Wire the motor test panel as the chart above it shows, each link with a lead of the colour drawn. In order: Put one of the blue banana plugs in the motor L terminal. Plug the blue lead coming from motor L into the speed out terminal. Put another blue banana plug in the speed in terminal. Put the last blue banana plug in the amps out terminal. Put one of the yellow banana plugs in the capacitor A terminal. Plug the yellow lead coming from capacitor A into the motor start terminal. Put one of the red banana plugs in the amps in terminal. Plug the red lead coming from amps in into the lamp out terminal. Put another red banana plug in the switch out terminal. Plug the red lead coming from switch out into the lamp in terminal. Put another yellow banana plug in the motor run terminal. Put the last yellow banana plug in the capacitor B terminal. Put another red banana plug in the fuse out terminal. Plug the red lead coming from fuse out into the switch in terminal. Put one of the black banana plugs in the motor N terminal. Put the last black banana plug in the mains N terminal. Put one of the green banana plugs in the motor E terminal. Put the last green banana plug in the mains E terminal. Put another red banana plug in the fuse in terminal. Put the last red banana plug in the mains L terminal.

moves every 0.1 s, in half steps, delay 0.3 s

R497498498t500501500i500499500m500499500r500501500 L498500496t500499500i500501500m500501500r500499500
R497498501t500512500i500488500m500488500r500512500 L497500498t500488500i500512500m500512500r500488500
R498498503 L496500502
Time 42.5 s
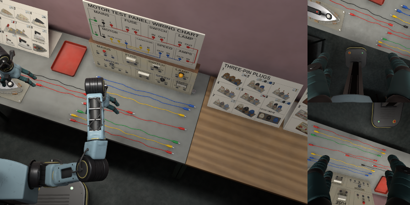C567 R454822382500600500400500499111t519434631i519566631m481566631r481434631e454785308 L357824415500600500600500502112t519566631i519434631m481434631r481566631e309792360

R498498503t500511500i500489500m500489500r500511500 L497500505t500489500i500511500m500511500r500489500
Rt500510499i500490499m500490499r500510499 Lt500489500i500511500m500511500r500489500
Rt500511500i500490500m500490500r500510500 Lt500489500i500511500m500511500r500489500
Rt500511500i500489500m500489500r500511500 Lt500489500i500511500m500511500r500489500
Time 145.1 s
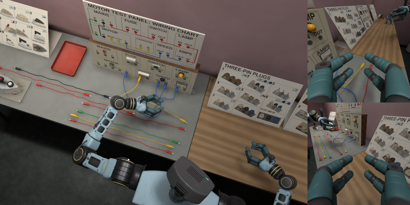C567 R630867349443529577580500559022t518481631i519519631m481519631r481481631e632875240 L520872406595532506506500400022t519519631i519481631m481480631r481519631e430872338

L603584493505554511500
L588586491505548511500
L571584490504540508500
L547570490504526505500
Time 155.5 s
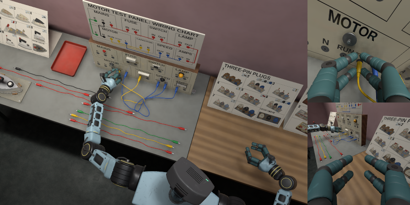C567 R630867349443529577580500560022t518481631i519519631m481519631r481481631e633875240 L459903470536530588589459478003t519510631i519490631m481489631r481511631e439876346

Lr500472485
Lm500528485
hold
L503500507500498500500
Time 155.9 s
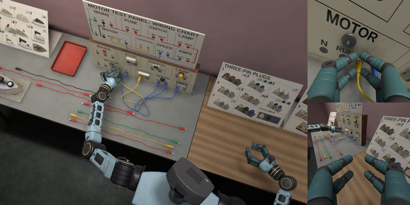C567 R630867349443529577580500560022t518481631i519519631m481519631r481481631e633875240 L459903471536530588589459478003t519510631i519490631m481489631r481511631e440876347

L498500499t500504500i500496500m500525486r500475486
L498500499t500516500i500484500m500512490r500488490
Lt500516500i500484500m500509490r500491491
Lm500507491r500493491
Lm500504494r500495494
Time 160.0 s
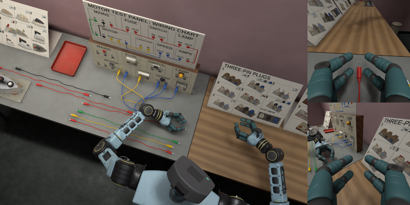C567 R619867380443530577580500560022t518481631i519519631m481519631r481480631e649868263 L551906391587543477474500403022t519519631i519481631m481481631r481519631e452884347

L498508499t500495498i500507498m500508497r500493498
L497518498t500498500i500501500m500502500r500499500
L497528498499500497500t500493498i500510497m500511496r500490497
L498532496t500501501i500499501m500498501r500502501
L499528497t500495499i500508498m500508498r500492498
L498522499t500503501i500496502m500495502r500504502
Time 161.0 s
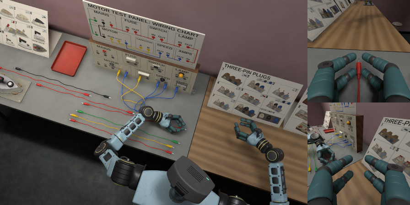C567 R619867380443530577580500560022t518481631i519519631m481519631r481480631e649868263 L551912391588541477475500403009t519513630i519488629m481488629r481512630e453886346

Lt500496500i500505500m500504500r500496500
Lt500495500
Lt500494500i500506500m500506500r500494500
Lt500495500i500505500
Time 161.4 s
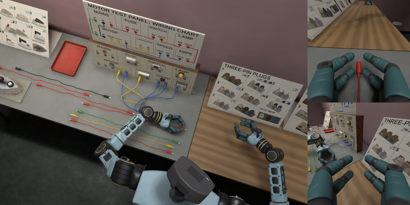C567 R619867380443530577580500560022t518481631i519519631m481519631r481480631e649868263 L551913391588542477475500403015t519516631i519485631m481485631r481515631e453886346

Lt500495500i500505500m500501500r500499500
Lt500495500i500506500m500500499
Lt500496498i500507497m500510496r500489496
Lt500490495i500516492m500520491r500480491
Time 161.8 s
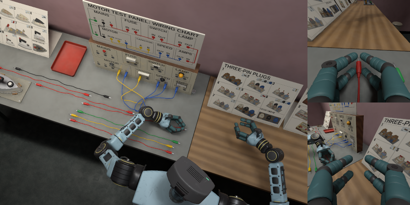C567 R619867380443530577580500560022t518481631i519519631m481519631r481480631e649868263 L551913391588542477475500403002t519509631i519491631m481487632r481513632e453886346

Lt500493496i500512493m500517493r500483493
Lt500498499i500504498m500509497r500490497
Lt500503500i500496500m500503499r500496499
Lt500504501i500495501m500501500r500497499
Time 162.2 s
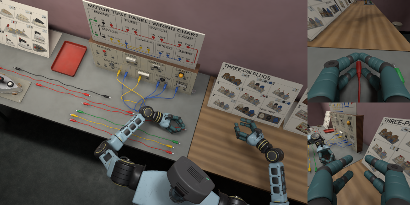C567 R619867380443530577580500560022t518481631i519519631m481519631r481480631e649868263 L551913391588542477475500403000t519506630i519495631m481489631r481512632e453886346

Lm500502500r500496499
hold
Li500499500m500504499r500495499
L499500497m500505499r500494499
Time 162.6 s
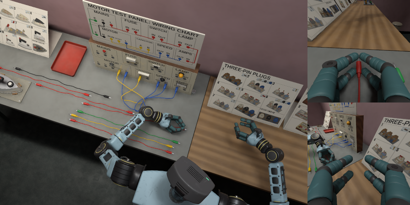C567 R619867380443530577580500560022t518481631i519519631m481519631r481480631e649868263 L551913391588542477475500403002t519509631i519491631m481488632r481513632e453886346

L498488499r500494498
L500472500m500506498r500493498
L498442503504490498500r500493497
L496416507509478494500m500507497r500492497e459482492
L493406510514464493500m500508497
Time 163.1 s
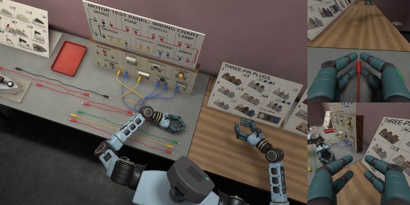C567 R619867380443530577580500560022t518481631i519519631m481519631r481480631e649868263 L551912391588542477475500403004t519510631i519490631m481487632r481513632e453886346

L494406513519458493500r500492497
L496416517520452494500r500491496
L497426519522450493500m500509496
L497440522523450494500r500490496
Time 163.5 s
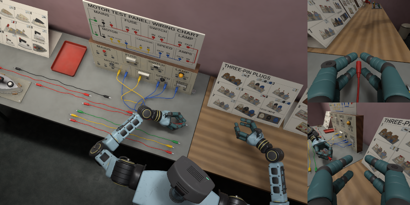C567 R619867380443530577580500560022t518481631i519519631m481519631r481480631e649868263 L551900393590541488485504401004t519510631i519490631m481488632r481512632e447883345

L498450521524450497500m500510496r500490496
L500462522524450499500m500511496
L501472524523448501500r500489496
L502482530524446504500m500511495r500489495
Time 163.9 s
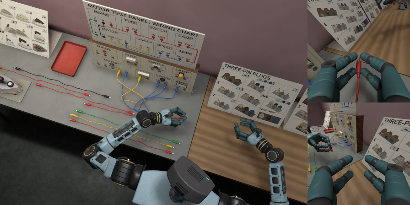C567 R619867380443530577580500560022t518481631i519519631m481519631r481480631e649868263 L550887398589538524518519403004t519510631i519490631m481488632r481512632e440880341

L501492532523444505500m500512495
L501502534522444507500r500488495
L503514535521446509500m500513495
L505524537518446512500
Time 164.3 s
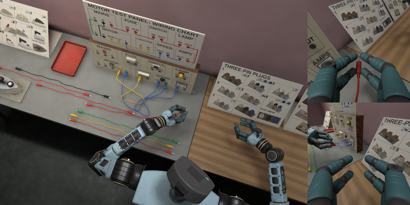C567 R619867380443530577580500560022t518481631i519519631m481519631r481480631e649868263 L550882403577533554545532416004t519510631i519490631m481488632r481512632e446888334

L505534539517446514500r500487495
L507544543516448515500m500514494
L511552545516448515500r500486494
L513562549513452516500m500515494
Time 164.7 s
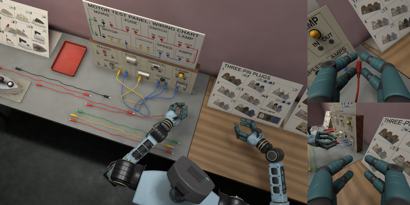C567 R619867380443530577580500560022t518481631i519519631m481519631r481480631e649868263 L551884410554528579566544439004t519510631i519490631m481488632r481512632e464898323

L518570553511456517500e603490493
L520570554508470513500r500485494e562490529
L518566553504484508500m500516493e534492546
L512552544e517494543
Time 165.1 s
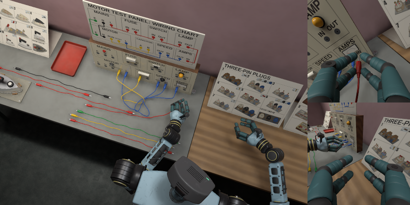C567 R620867380443530577580500560022t518481631i519519631m481519631r481480631e649868263 L551893420526524594576554465004t519510631i519490631m481488632r481512632e485900314

R496498499 L508536532r500484493
L505520518m500517493
Lr500483493
Lm500517492
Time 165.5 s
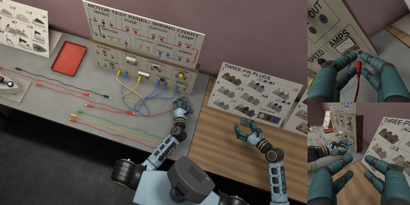C567 R619867380443530577580500560022t518481631i519519631m481519631r481480631e649868263 L554903429515522596577558475004t519510631i519490631m481488632r481512632e493899319

Lm500518492r500482492
hold
hold
Lr500481492
L499498502500498500500m500519491r500481491
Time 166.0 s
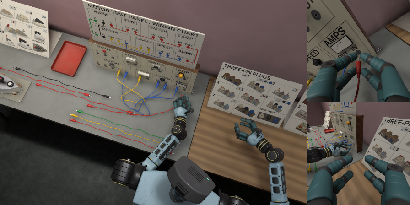C567 R619867380443530577580500560022t518481631i519519631m481519631r481480631e649868263 L555905430515522596577558474004t519510631i519490631m481488632r481512632e494899321

L501498510499496502500
L503496517r500481491
L506496523497496501500m500520491r500480491
L506498523m500520490
L506498520r500480490e507494526
L503498514m500521490r500479490e497496527
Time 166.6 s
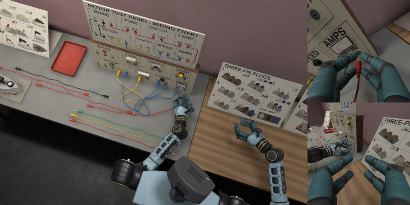C567 R619867380443530577580500560022t518481631i519519631m481519631r481480631e649868263 L555904432514523596577559475004t519510631i519490631m481488632r481512632e496898323

L503496509e492496526
L504494508e495496523
L506494506m500522489r500478489
L503494507
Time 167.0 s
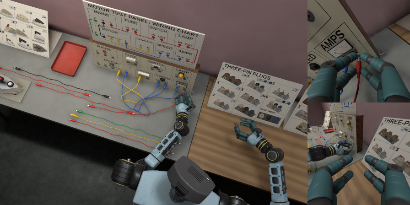C567 R619867380443530577580500560022t518481631i519519631m481519631r481480631e649868263 L556904435512524596577559476004t519510631i519490631m481489632r481512632e497897327

L501496506
hold
Lr500478489
Lm500523488r500477488
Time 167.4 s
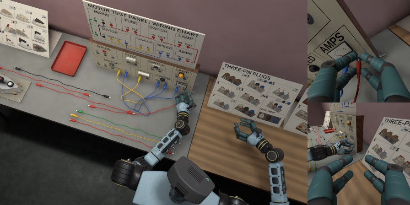C567 R619867380443530577580500560022t518481631i519519631m481519631r481480631e649868263 L557904436512524596577559476004t519510631i519490631m481489632r481511632e497896329

hold
L499498504
L502498508m500524488
L504498512r500476488
L504498512m500524487
L502498511r500476487
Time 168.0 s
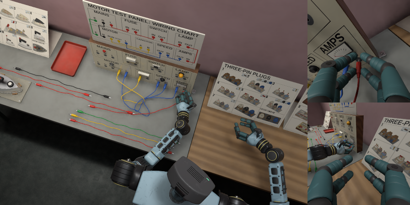C567 R619867380443530577580500560022t518481631i519519631m481519631r481480631e649868263 L557903437512524596577559475004t519510631i519490631m481489632r481511632e497896330

L502500516m500525487
L502500518r500475487
L503500521m500525487
L505500522r500475487
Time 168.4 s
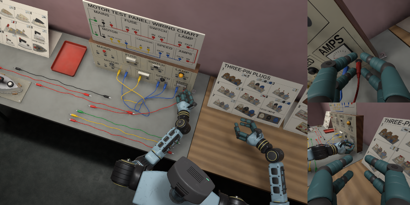C567 R619867380443530577580500560022t518481631i519519631m481519631r481480631e649868263 L558903438512524596577559476004t519510631i519490631m481489632r481511632e498896331

Lm500526486
hold
Lr500474487
hold
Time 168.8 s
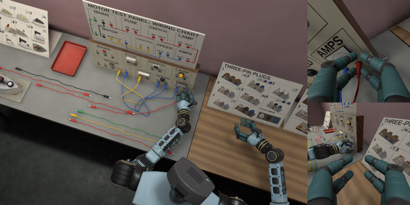C567 R619867379443530577580500560022t518481631i519519631m481519631r481480631e649868263 L559903440512524596577559476004t519510631i519490631m481489631r481511631e499895332

Lm500527486r500474486
L500500512
L498500503500500500500r500473486
L496500499t500509500i500490500m500517489r500483489
L498500499t500516500i500484500m500509491r500491492
Lm500507492r500494492
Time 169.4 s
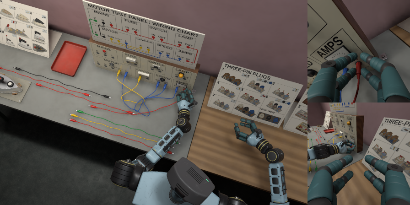C567 R619867379443530577580500560022t518481631i519519631m481519631r481480631e649868263 L559903439512525596577559476004t519510631i519490631m481489631r481511631e499895332

Li500487500m500505493r500497493
Li500486502m500503496r500499496
L495496497i500485502m500501497r500502498
Li500486502m500499499r500504500
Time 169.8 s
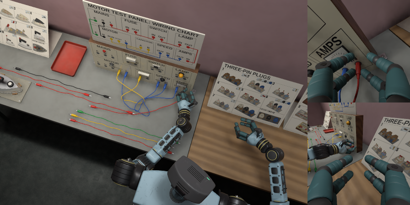C567 R620867380443530577580500560022t518481631i519519631m481519631r481480631e649868263 L559904440512525596577559475023t519523631i519484629m481487629r481511629e499895332

Lm500496501r500505502
R496500495 Lm500492503r500507503
R492498483 L498500496i500498501m500489505r500509505
R488498468 L495496489i500500501m500490504r500508504
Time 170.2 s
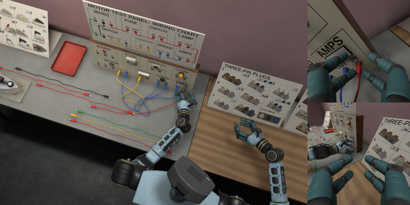C567 R619867380443530577580500560022t518481631i519519631m481519631r481480631e649868263 L558903439512525596577559476040t519526631i519470631m481487626r481515626e499895332

R482498447502500501500 L493490474i500503501
R479498441 L486478455498504496500i500506500r500504501
R480498446 L476458439496518488500i500506499r500502500e447520460
R485498464500500500500 L462438430493530481500e412522463
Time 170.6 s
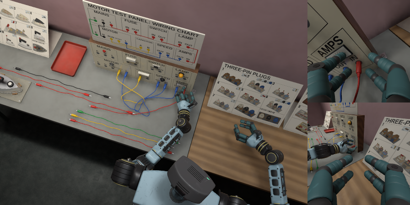C567 R619867377443530577580500559022t518481631i519519631m481519631r481480631e649868260 L558903438512525596577559476043t519526631i519467632m481477630r481523631e498896331

R490498482 L451424432490540475500e381516484
L446416440489546473500
R497500498 L442412450486548474500
L438410457483548475500
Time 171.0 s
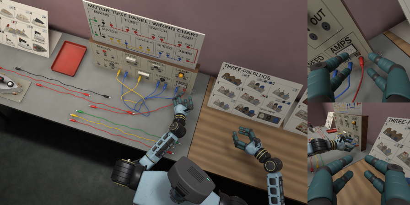C567 R616867368443529577581500559022t518481631i519519631m481519631r481480631e645869252 L554896428524526593578552465037t519526631i519473631m481475631r481526631e491899325

L432410462482548476500
L425410465481548478500
L418412468480548480500
L409416471479548481500t500494500i500505500m500505500r500495500
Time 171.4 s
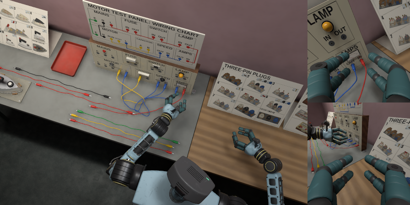C567 R616867368443529577581500559022t518481631i519519631m481519631r481480631e644869251 L545881419552528580572536441037t519526631i519474631m481474631r481526631e467898327

L401422476475548483500
L392434479474546485500e388388488
L379450480476544486500i500502500m500502500r500498500e440442468
L373474479480540487500t500491497i500513496m500513496r500487496
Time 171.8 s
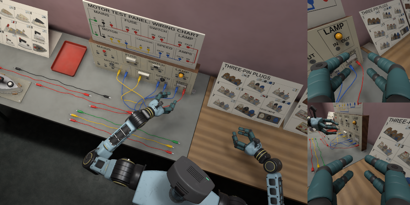C567 R616867368443529577580500559022t518481631i519519631m481519631r481480631e644869251 L531868413575530559555520419032t519524631i519475631m481476631r481524631e440883334

L377504479486530488500t500497499i500503499m500503499r500497499
L395528481491520492500t500501500i500501500m500500501r500500501
L425536487i500496502
L453530491t500503501
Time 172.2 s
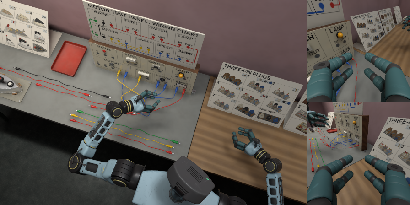C567 R616867368443529577580500559022t518481631i519519631m481519631r481480631e644869251 L511861409589531534535504406018t519517630i519483630m481483630r481517630e426871330

hold
hold
hold
L498500499
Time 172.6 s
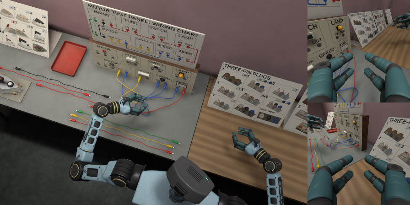C567 R615867368443529577580500559022t518481631i519519631m481519631r481480631e644869251 L499866407592529528529500404023t519520631i519481631m481481631r481519631e427875322

hold
B500502500
B500509500
B500521500
B500534500
B499545499
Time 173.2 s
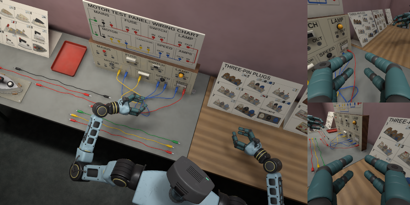C567 R615867368443529577580500559022t518481631i519519631m481519631r481480631e644869251 L498867407592529528529500404023t519520631i519480631m481481631r481519631e427875322

B499554499
B500560500
B500563500
B499563499
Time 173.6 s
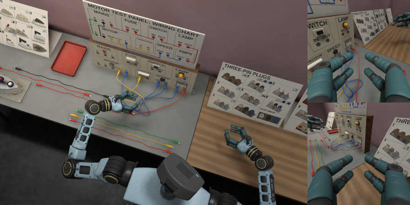C567 R604867372443529577581500559022t518481631i519519631m481519631r481480631e632869255 L486867411592529528529500404023t519520631i519480631m481481631r481519631e415875326

B499561499
B500557500
B500549500
B499539500
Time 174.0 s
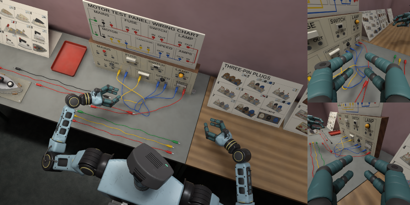C567 R578867380443529577581500559022t518481631i519519631m481519631r481480631e607869263 L461867419592529527529500404023t519520631i519480631m481481631r481519631e390875334

B499528500
B500516500
B503508500
B511513500
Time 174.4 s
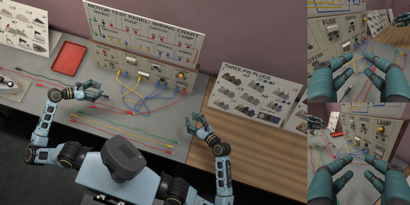C567 R557867387444529577581500559022t518481631i519519631m481519631r481480631e587869270 L440867426592529527528500404023t519520631i519480631m481481631r481519631e370875341

B520524500
B526533500
B526534500
B521527500
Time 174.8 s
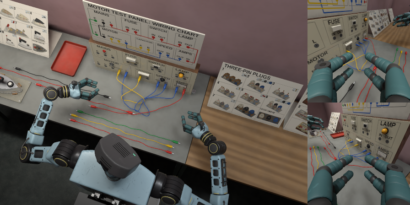C567 R554867389443528577581500559022t518481631i519519631m481519631r481480631e582869273 L437866428592529527528501404023t519520631i519480631m481481631r481519631e365875344

B510513500
hold
hold
hold
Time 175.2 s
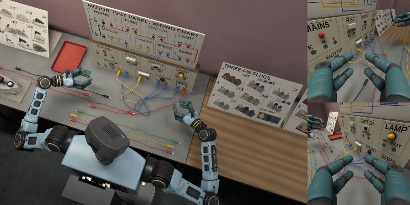C567 R544867404443530577581500559022t518481631i519519631m481519631r481480631e573869287 L427868443592529527529500404023t519520631i519480631m481481631r481519631e356875358

hold
hold
hold
hold
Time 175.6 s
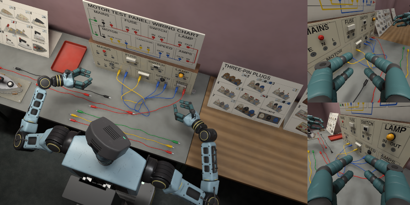C567 R544867403443529577581500559022t518481631i519519631m481519631r481480631e572869287 L427866442592529527528501404023t519520631i519480631m481481631r481519631e355875359

hold
hold
hold
R482504502
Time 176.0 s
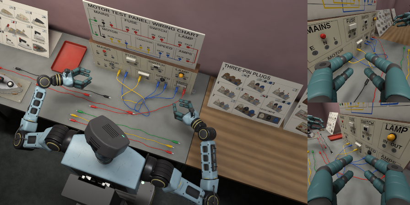C567 R543867405443529577581500559022t518481631i519519631m481519631r481480631e572869288 L426867444592529527528500404023t519520631i519480631m481481631r481519631e355875359

R461508505
R423516512
R392524518
R366528522500496500500
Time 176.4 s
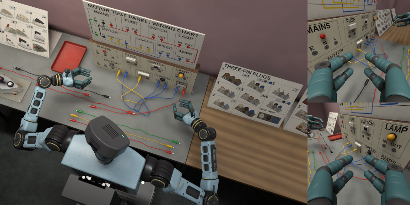C567 R543867405443529577581500559022t518481631i519519631m481519631r481480631e572869288 L426867444592529527529500404023t519520631i519480631m481481631r481519631e355875359

R356530522498492499500e504526567
R350530521498486499500e477562583
R350528521497482498500e452586591
R348528520498478496500
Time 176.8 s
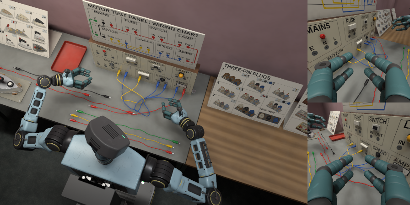C567 R527871408443529577581500559022t518481631i519519631m481519631r481480631e575867292 L426867444592529527529500404023t519520631i519480631m481481631r481519631e355875359

R347528521496476495500
R347530521496474495500
R348532520494472494500
R351534519494472494500
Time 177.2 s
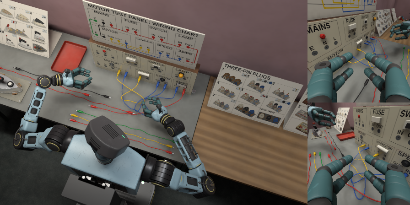C567 R501877412437531571575500566022t518481631i519519631m481519631r481480631e569880307 L426867444592529527529500404023t519520631i519480631m481481631r481519631e355875359

R352536517494470494500
R354540519496470495500
R354544519497468493500
R356552518496468492500
